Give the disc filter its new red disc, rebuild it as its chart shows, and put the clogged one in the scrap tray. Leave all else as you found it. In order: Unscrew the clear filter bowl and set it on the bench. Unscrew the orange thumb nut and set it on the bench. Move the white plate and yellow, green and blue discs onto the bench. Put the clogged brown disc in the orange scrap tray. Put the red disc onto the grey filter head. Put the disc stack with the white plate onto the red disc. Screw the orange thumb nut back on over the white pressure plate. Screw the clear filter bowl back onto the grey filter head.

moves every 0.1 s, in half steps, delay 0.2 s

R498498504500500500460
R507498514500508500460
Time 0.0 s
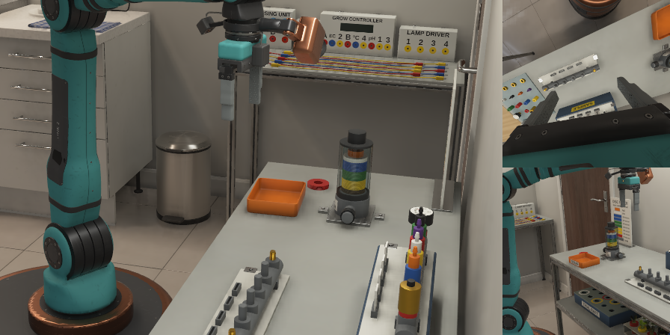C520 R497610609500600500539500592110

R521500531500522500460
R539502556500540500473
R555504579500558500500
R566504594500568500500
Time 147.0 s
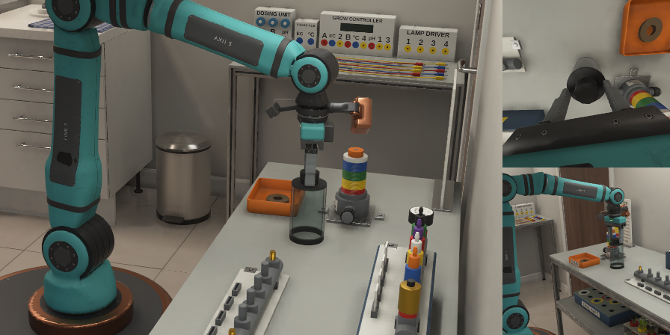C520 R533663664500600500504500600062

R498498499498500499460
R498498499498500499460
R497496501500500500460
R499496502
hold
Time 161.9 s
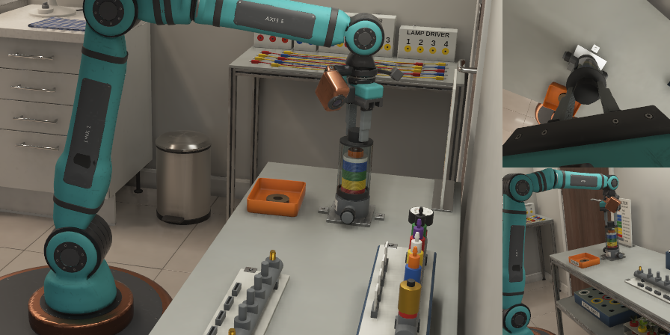C520 R562650697500600500538500407041

hold
hold
hold
R498498499500500500511
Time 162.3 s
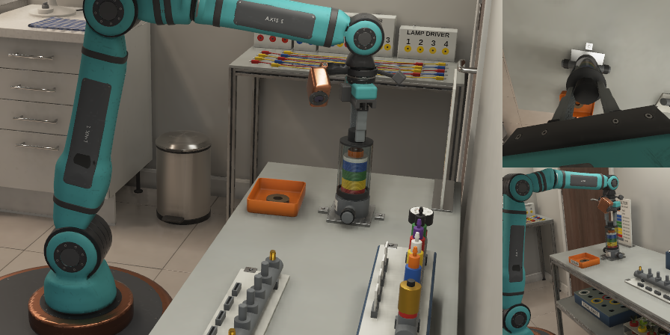C520 R562650697500600500513500401041

hold
hold
hold
R497496501500476500500
R498496499500434500500
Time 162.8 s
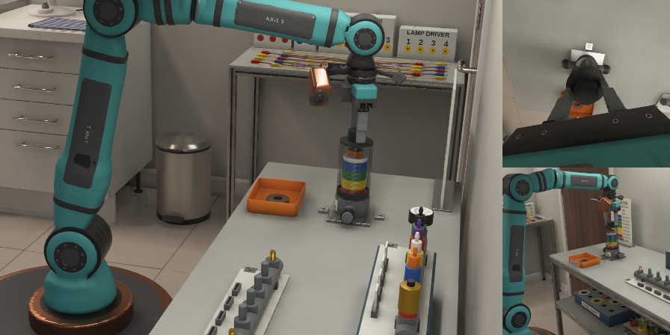C520 R562650697500600500513500401052

R498496499500396500500
R496498498500378500500
R496498500500374500500
R497498501501374498500
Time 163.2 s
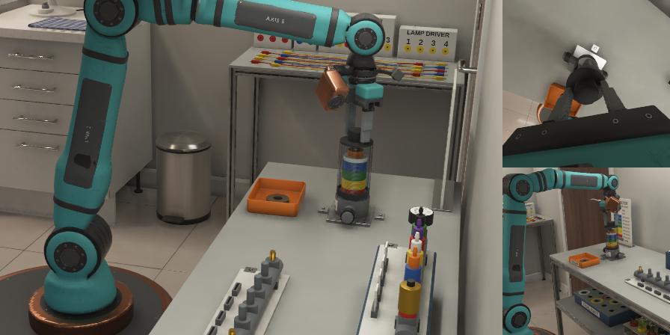C520 R562649697499600500553501415052

R498496499501372498500
R498498499499372497500
R498498499499372497500
R498498499501374498500
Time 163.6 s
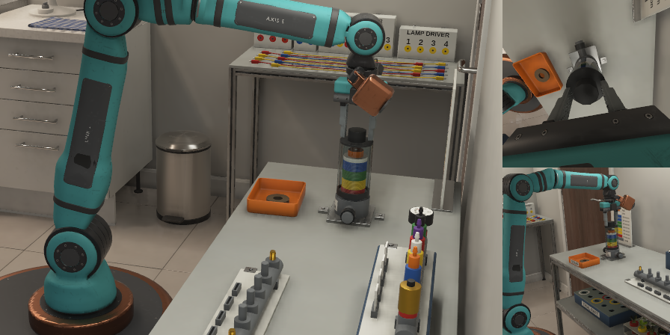C520 R562649697499600500598501479052

R496496498500374500500
R496496498500374500500
R498496499501372498500
R498498499501372498500
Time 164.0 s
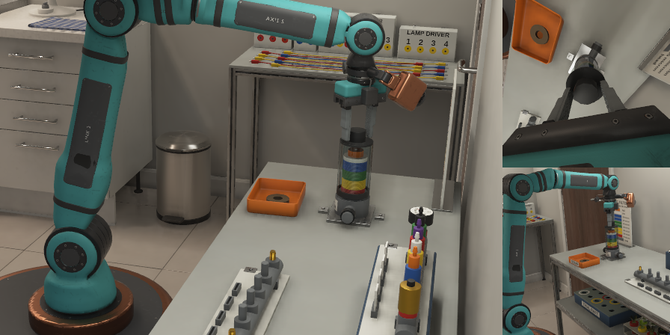C520 R562650697499600500583501555052

R498498499501374498500
R497498501500374500500
R498496499500374500500
R498496499500372500500
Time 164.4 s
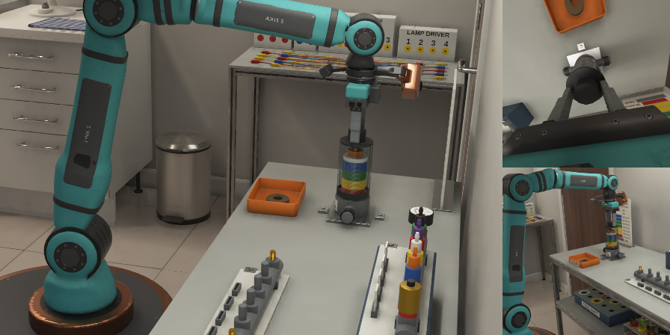C520 R562650697500600500519500598052

R496498498500372500500
R496498498500374500500
R498498499500374500500
R498496499502374501500
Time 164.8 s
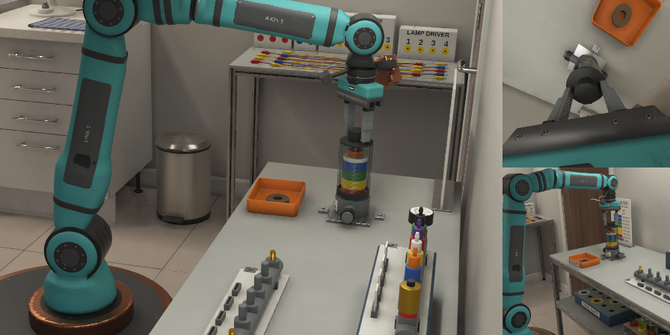C520 R562650697500600499442501582052

R498496499502396501500
R498498499500440500500
R498498499500476500500
hold
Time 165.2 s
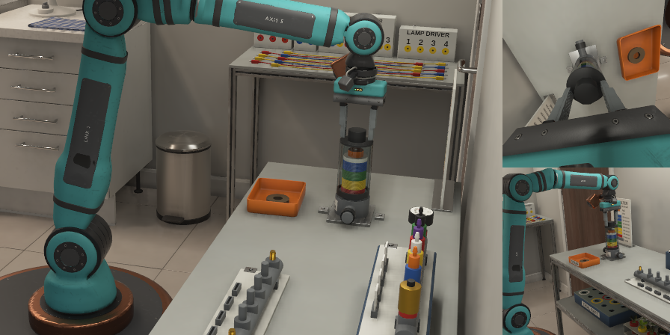C520 R562649697500600500403500524052

hold
hold
R497498501500502500460
R497498501500502500460
R498498499500500500460
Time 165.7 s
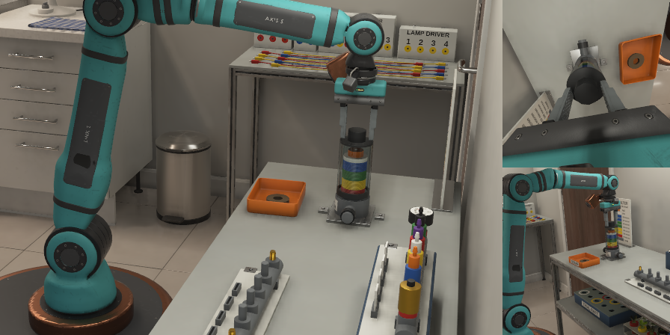C520 R562650697500600500402500518052

R498498499500500500490
R498498499500524500490
R498498499500566500490
R498498499500604500500
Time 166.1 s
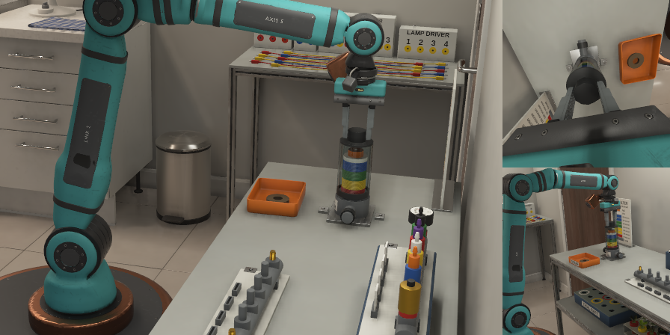C520 R562650697500600500402500520041

R498498499500622500500
R498498499500626500500
R498498499500626500500
R498498499500626500500
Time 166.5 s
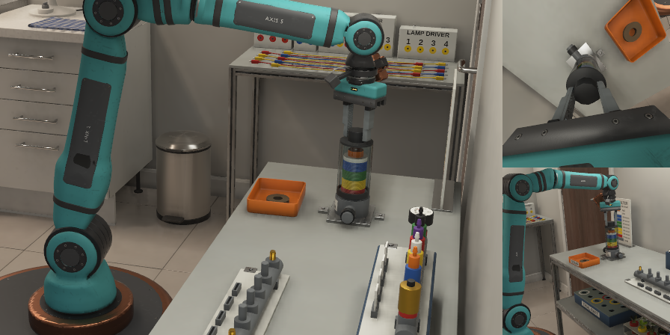C520 R562650697500600500432500573041

R498498499500626500500
R498498499500628500500
R498498499500628500500
R498498499500628500500
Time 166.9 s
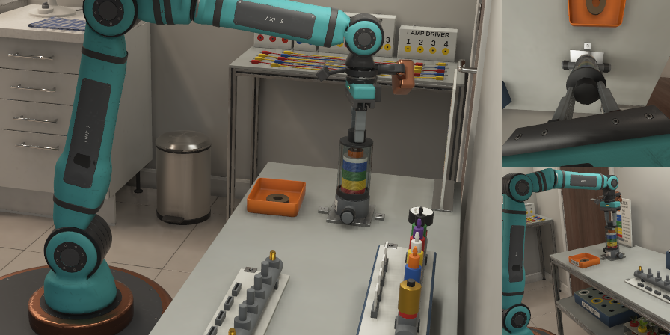C520 R562650697500600500505500600041

R498498499500626500500
R498498499500626500500
R498498499500626500500
R498498499500628500500
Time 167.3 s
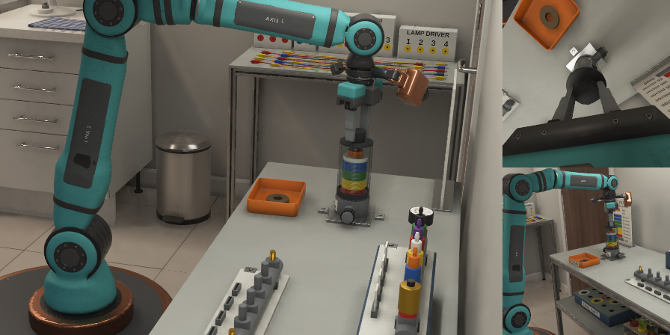C520 R562650697500600500575500566041

R498498499500628500500
R498498499500628500500
R498498499501626498500
R498498499501626498500
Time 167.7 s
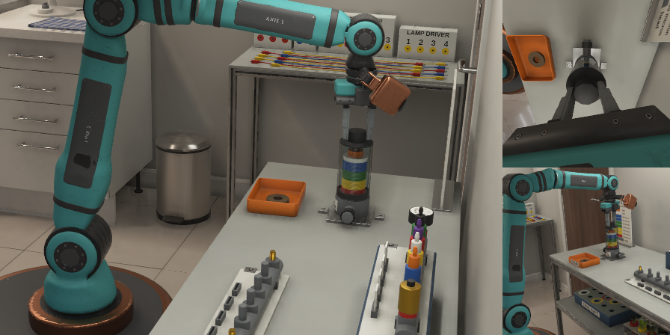C520 R562650697500600500600500492041

R498498499500626500500
R498498499500628500500
R498498499500628500500
R498498499500604500500
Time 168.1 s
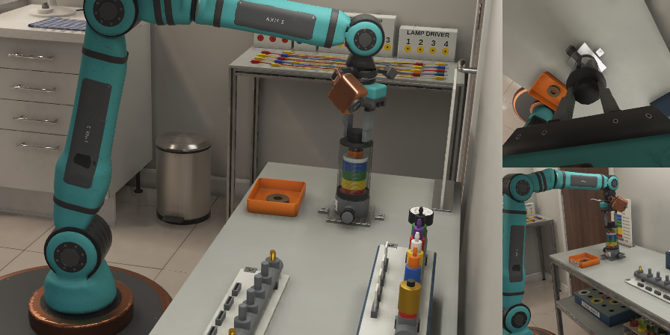C520 R562650697499600500564500423041

R498498499500560500500
hold
hold
hold
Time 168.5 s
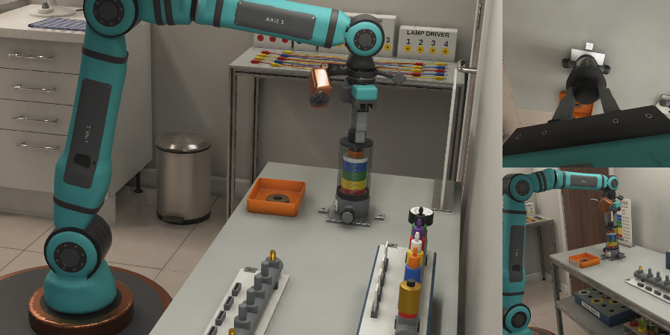C520 R562650697500600500513500401041

R498498499500500500511
hold
hold
hold
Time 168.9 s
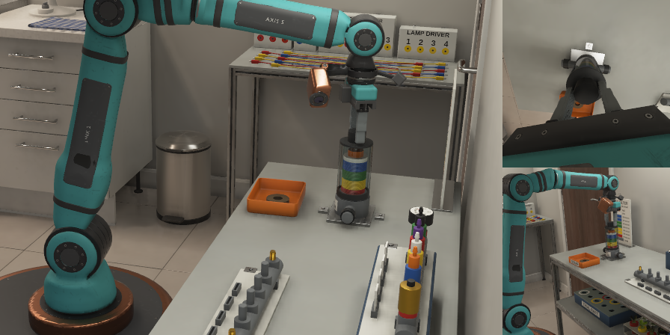C520 R562650697499600500513500401052

R497496501501492498500
R498496499501454498500
R498496499500410500500
R496498498500380500500
R498498499498370499500
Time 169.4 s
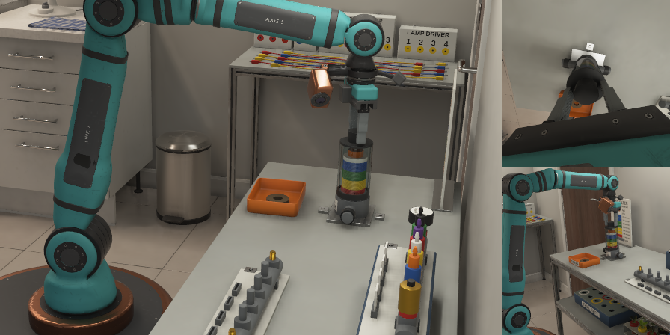C520 R562650697500600500521500402052

R497498501499368497500
R497496501499366497500
R496496498500366500500
R496496498500368500500
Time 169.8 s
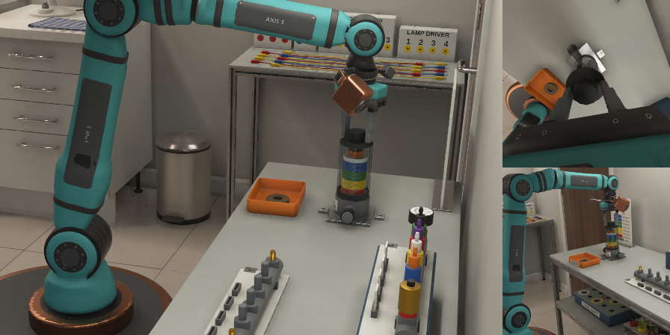C520 R562650697500600500584500445052

R498498499500368500500
R498498499501368498500
R498498499501368498500
R498498499501368498500
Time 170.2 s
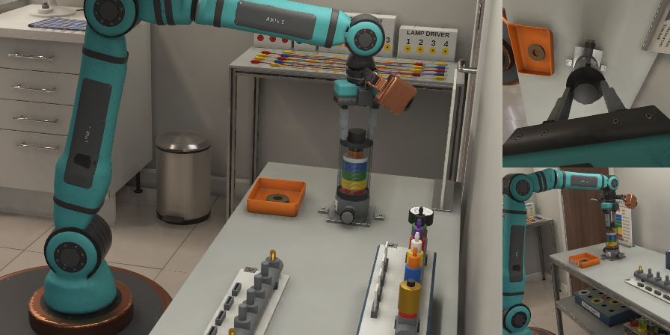C520 R562650697499600500597501525052

R498498499501368498500
R498496499500368500500
R496496498500368500500
R498496499500366500500
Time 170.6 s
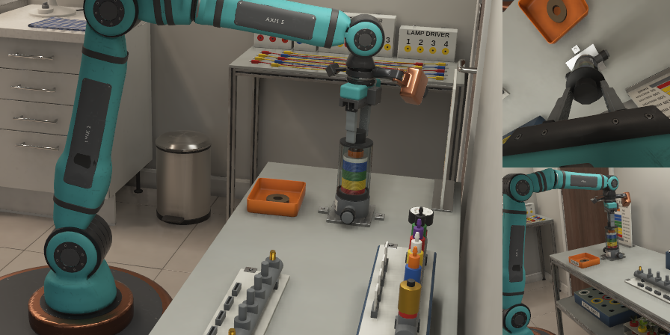C520 R562650697500600500546500589052

R498498499501366498500
R498498499500368500500
R496498500500368500500
R496498500500368500500
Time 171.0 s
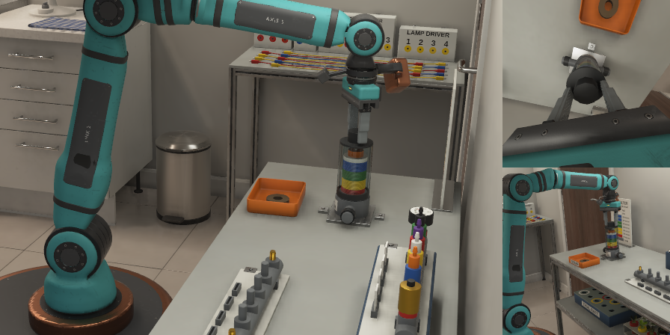C520 R562650697500600499465501594052

R498496499502368501500
R498496499502368501500
R498498499499368502500
R498498499500374500500
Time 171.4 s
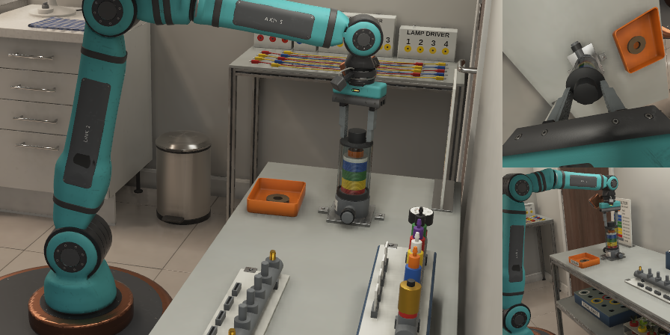C520 R562650697501600500407501537052

R498498499500414500500
R498498499500458500500
hold
hold
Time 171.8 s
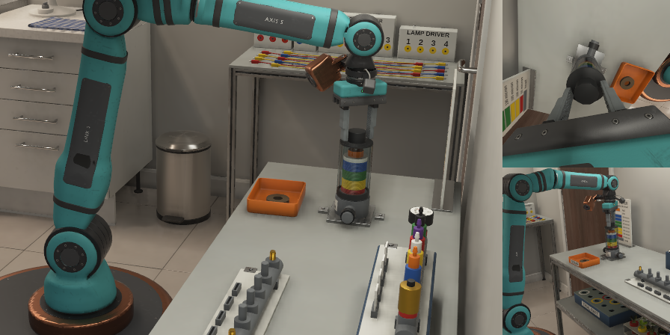C520 R562650697500600500407500464052

hold
R498496499500500500460
R498496499500500500460
R498496499500500500460
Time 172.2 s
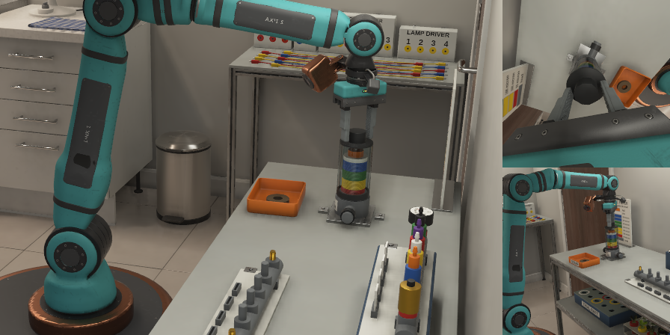C520 R562650697500600500409500459052

R498496499500500500490
R498496499500508500490
R498498499500544500490
R498498499500588500500
R498498499500616500500
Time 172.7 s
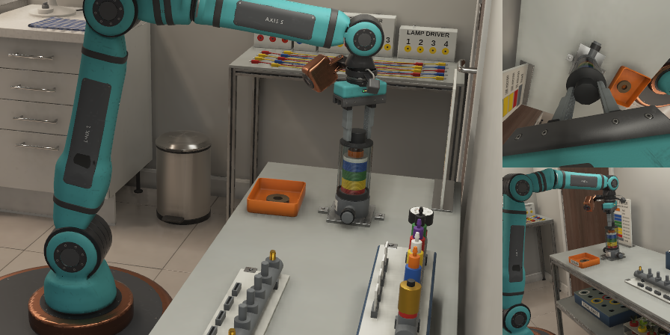C520 R562650697500600500408500460041

R498498499500626500500
R498498499500628500500
R498498499500628500500
R498498499500628500500
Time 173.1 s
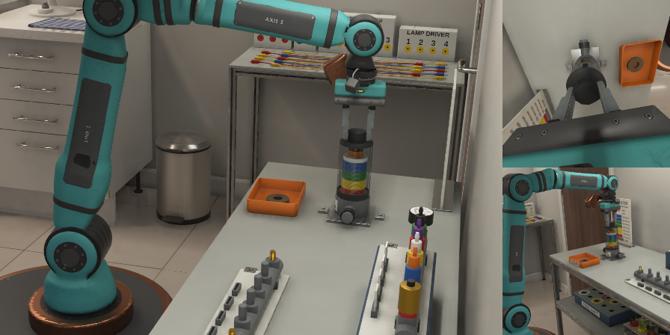C520 R562650697500600500402500522041

R498498499500628500500
R498498499500628500500
R498498499500628500500
R498498499500628500500
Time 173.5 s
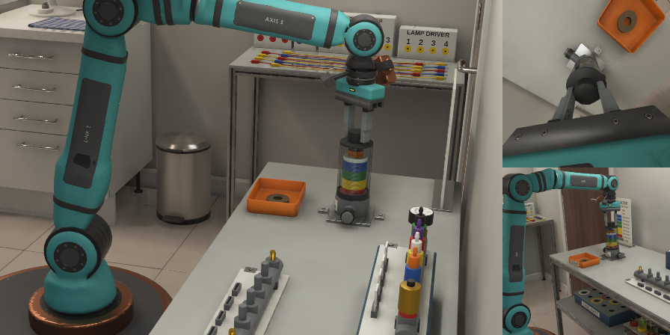C520 R562650697500600500448500586041

R498498499500628500500
R498498499500626500500
R498498499500626500500
R498498499501628498500
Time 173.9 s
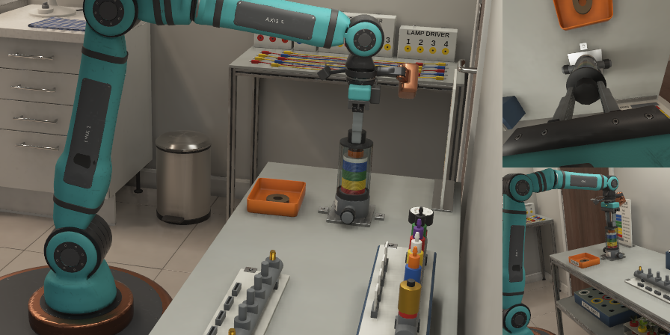C520 R562650697500600500526500597041

R498498499501628498500
R498498499501628498500
R498498499500628500500
R498498499500628500500
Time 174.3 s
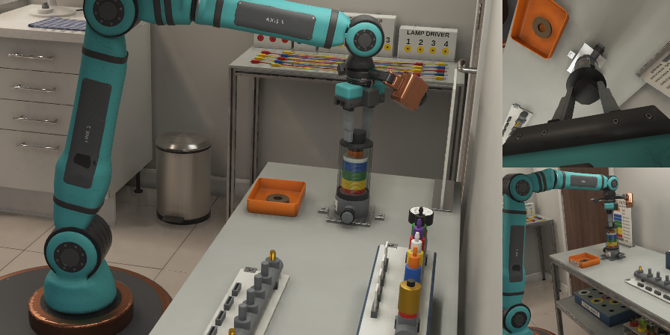C520 R562650697500600500587501549041

R498496499500622500500
R498496499500586500500
hold
R498498499500516500500
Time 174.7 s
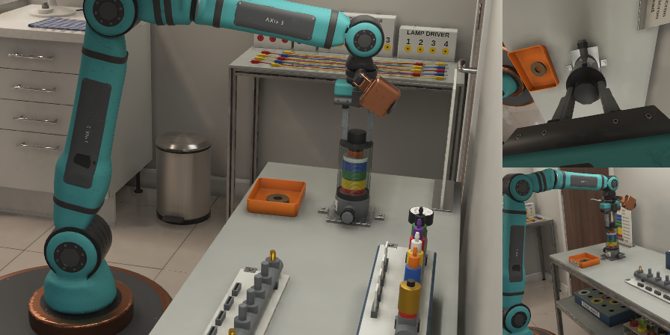C520 R562651697500600500596500474041

hold
hold
R498498499500508500540
hold
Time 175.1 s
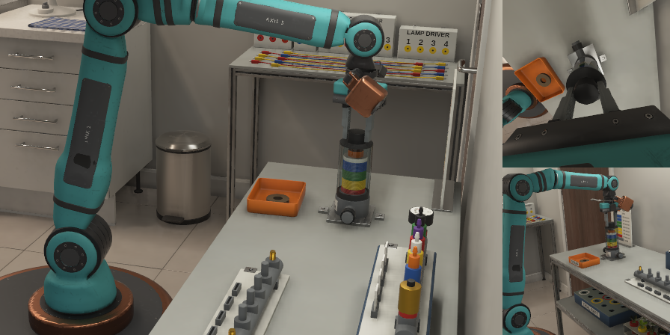C520 R562650697500600500591500458040

hold
R497496501
R497492501
R497470501
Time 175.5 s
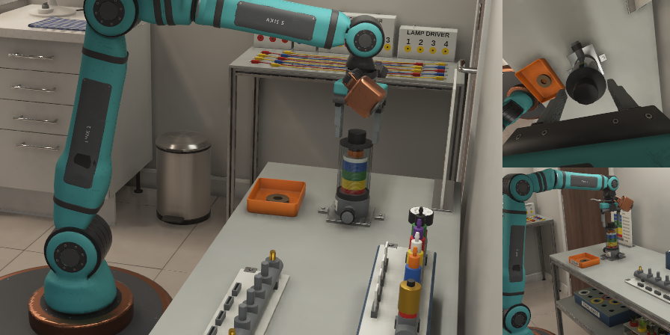C520 R562651697500600500590500456080

R498442499
R498412499
R496398498
R496406498
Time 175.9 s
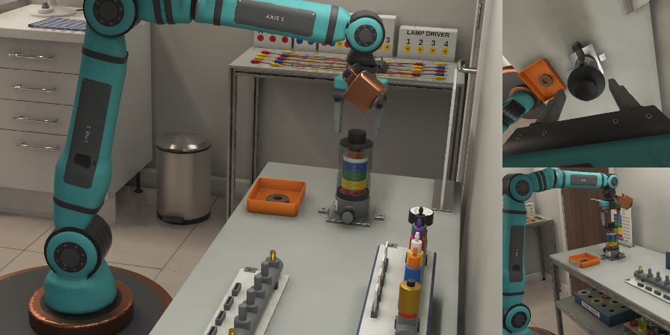C520 R562646697500600500589500455080

R496426498
R498458499
R498480499
hold
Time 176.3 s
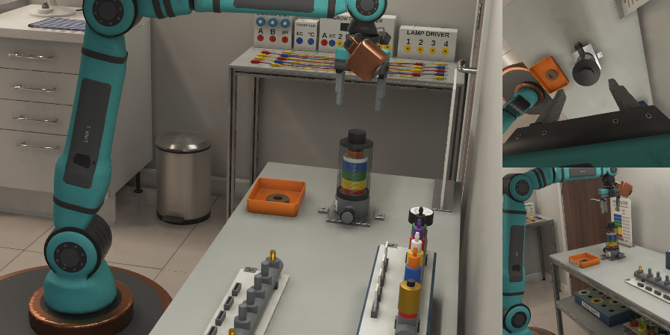C520 R562630697500600500589500455080

hold
hold
hold
hold
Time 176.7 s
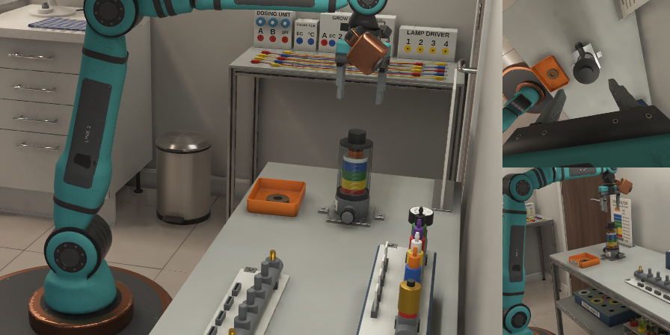C520 R562628697500600500589500455080

hold
hold
hold
hold
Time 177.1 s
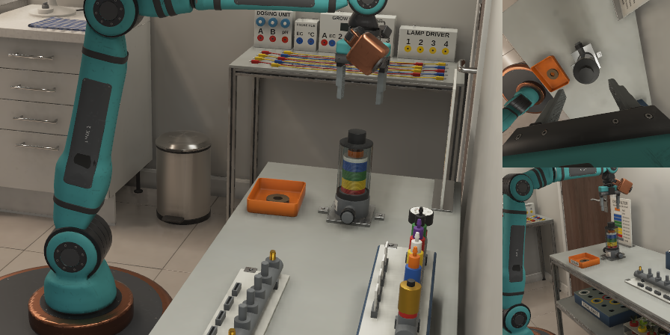C520 R562628697500600500589500455080

hold
hold
hold
hold
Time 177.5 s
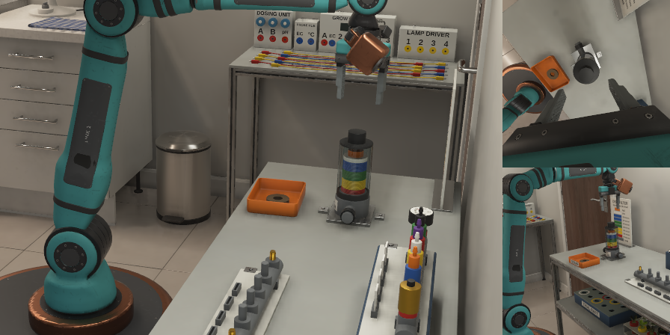C520 R562628697500600500589500455080

done
